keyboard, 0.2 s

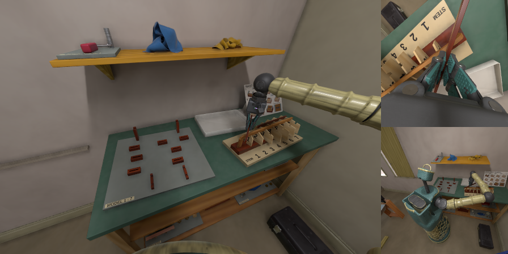R 331 405 585, -1 100 0, -89 -1 46, 7. Base. Head 1 36. Camera 1484, 0 58 81, 100 0 0

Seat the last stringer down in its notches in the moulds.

> d45 r5 w10 e7 x7
